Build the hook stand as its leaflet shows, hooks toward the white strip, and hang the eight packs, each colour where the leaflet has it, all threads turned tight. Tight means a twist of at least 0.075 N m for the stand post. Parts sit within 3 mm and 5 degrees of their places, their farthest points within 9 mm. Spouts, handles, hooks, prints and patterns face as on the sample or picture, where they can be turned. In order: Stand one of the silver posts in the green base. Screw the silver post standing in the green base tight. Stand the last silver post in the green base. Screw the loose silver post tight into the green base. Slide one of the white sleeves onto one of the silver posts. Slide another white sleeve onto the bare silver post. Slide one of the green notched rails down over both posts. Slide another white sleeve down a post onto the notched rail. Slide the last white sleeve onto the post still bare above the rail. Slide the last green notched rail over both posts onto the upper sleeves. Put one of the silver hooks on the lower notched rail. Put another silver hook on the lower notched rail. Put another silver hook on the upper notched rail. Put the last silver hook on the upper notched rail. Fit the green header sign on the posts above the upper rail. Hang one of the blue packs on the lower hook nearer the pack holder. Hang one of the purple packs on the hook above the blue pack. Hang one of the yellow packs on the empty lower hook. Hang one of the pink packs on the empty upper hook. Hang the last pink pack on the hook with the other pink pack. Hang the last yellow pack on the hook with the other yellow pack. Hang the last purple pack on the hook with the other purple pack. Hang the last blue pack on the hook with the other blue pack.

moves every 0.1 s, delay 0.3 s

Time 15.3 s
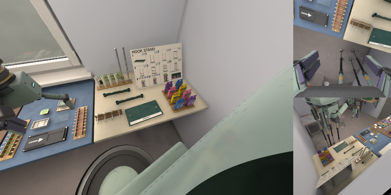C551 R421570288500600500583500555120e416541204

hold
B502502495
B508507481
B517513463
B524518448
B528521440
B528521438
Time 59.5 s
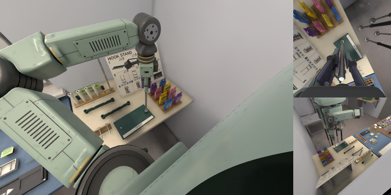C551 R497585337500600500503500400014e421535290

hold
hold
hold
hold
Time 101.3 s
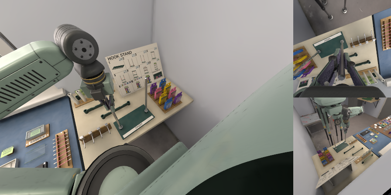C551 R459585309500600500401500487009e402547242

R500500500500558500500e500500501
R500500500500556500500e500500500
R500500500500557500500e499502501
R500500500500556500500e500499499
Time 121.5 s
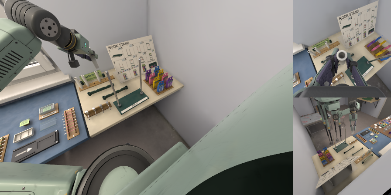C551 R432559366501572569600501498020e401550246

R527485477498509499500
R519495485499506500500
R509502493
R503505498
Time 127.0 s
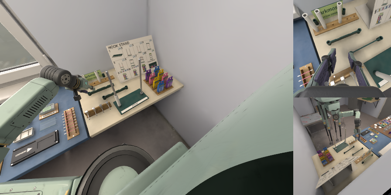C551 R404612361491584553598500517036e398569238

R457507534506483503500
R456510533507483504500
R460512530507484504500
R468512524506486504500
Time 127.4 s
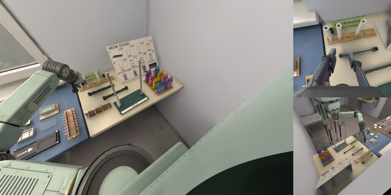C551 R385614376478582553592500539036e398571252

R479513518505490504500
R488510512503494503500
R494508506
R498503503
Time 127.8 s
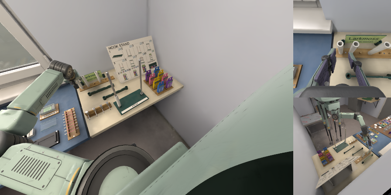C551 R370618388463576553582500557036e399574264

hold
hold
hold
hold
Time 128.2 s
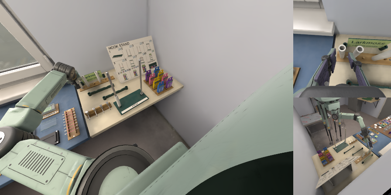C551 R368621390460575553580500560036e400576267

R498506503501500500500
R495511507501500500497
R492515510
R491516511
R493514510
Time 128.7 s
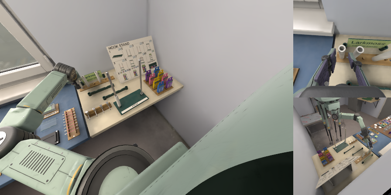C551 R367623391460574554580500560036e400576268

R494511508
R497506505
hold
hold
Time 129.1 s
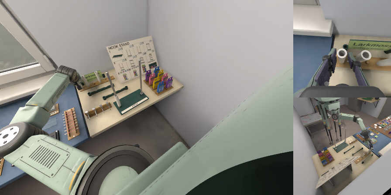C551 R364629395460574554580500560033e401580272

R500500500500500500485
hold
R500500500
hold
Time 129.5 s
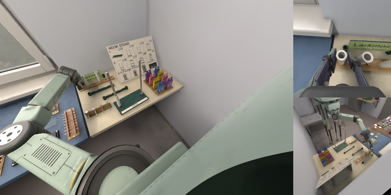C551 R363630396460574554580500560033e402580274

R500499500500500500495
hold
hold
R501500500
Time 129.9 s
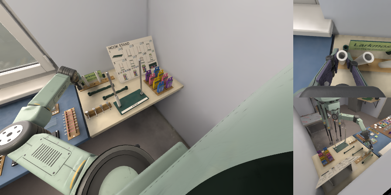C551 R363630396460574554580500560020e402580274

hold
hold
R500490500
R501480499e499493499
R502473494e497490492
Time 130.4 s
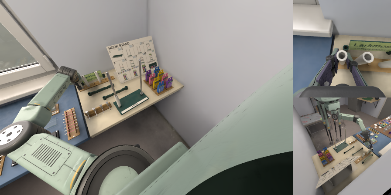C551 R363630396459574554580500560020e402580274

R505474486500501500500e495489484
R513469480500503500500
R523466475500504500500
R531464476500505500500
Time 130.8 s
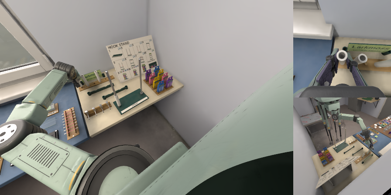C551 R364622395460574554580500560020e401576273

R537465480500506500500
R541465484499506500500
R543468487499506499500
R545468490500507499500
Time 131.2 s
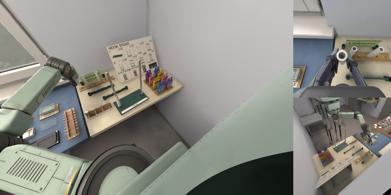C551 R372609386462574556583500556020e399570261

R546469492500508500500
R548470494499508500500e503486498
R549471495499508499500
R549472497500509499500
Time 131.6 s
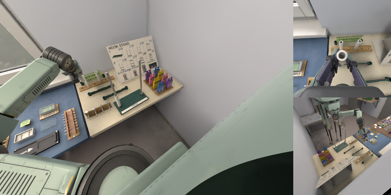C551 R390595380467574559588500548020e399562254

R550471498500509500500
R549473499500509500500
R550474500500510499500
R551474500500511499500
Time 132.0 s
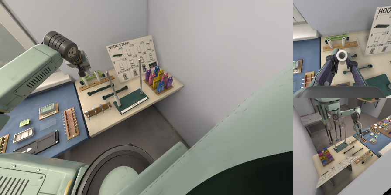C551 R411581377475574563593500537020e400555254

R550475500500511500500
R551475501500511500500
R552476501500511500500
R551477501499512500500
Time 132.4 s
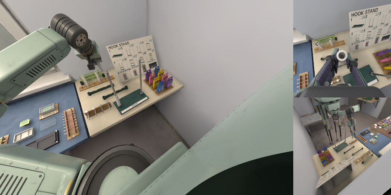C551 R432570377484574566597500524020e403548258

R552477502500513500500e509493525
R552478502500513499500e508504533
R553480502500513499500e510504535
R550483502500513500500e513497530
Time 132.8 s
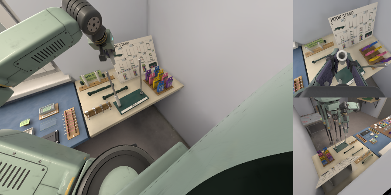C551 R453560377494574567600500508020e407541266

R547485501500512500500
R538491501500510500500
R527498501500507500500
R513504500500504499500
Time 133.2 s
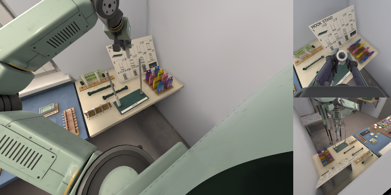C551 R476551378507574567599500489020e411541279

R505505500
R500504500
hold
hold
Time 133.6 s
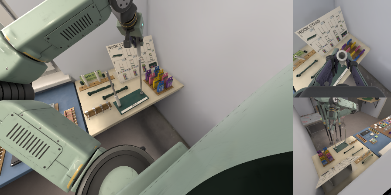C551 R488549378515574565598500478020e415539285

hold
hold
R500505500501500501500
R500510500502500502500
R500512500
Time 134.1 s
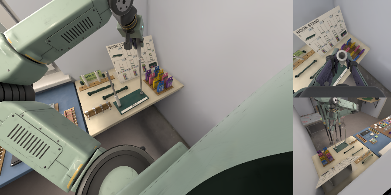C551 R488550378515574565597499478020e414540285

R499511500
R500513500
R500518500
R500530501
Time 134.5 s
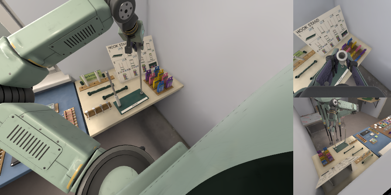C551 R488554378514573567598502478020e414541284

R500541500
R500548500
R500552500
R500553500e492527501
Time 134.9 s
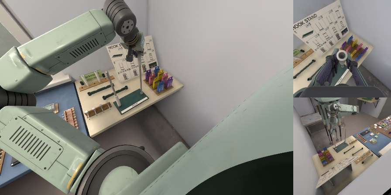C551 R488564378514573567597502478020e412545284

R500553499
R500553499
R500553499500500500500
R500552500
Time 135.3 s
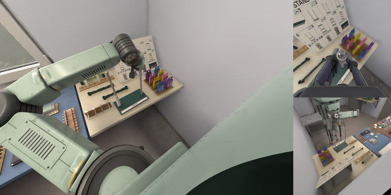C551 R488586378514573567597502478020e408555284

R500551500e497531502
R500543500
R500535499
R500525499
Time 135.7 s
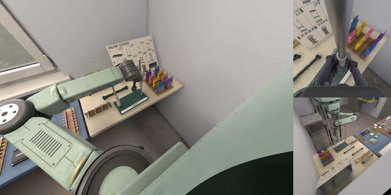C551 R488609378514573567597502478020e406566284

R500517500
R500508500
hold
hold
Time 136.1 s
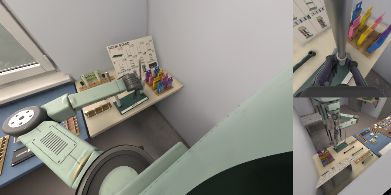C551 R488623378514573567597502478020e406576285

R500500500500500500513
hold
hold
hold
hold
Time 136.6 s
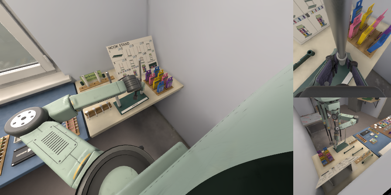C551 R488625378514573567597502478021e406577285

hold
hold
R498493493
R497485486500499500497
R495479482498495498500
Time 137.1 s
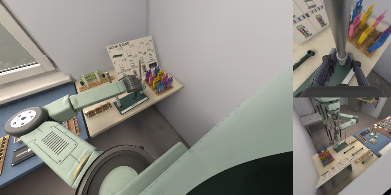C551 R488625378514573567597502478033e406577285

R494477481496490497500
R491475481495486496500
R488474483495483494500
R483475490495483494500
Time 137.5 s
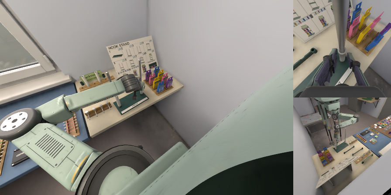C551 R487619373513574566598500481030e404574281

R478479499494483494500
R475486510494482494500e501494501
R475492518495483493500e503500506
R475496521495483494500
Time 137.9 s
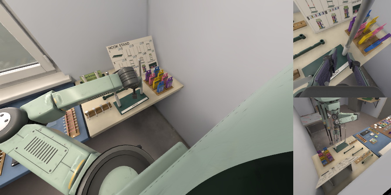C551 R482609367504577563600492503030e404567279

R475496521495483494500
R475498520495483494500
R474498519496483494500
R474500518496483494500
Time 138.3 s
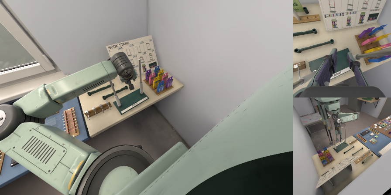C551 R471604373497583556594484529030e405564280

R473501517496482494500
R472503514496482494500
R472505511496482494500
R472508507496483494500
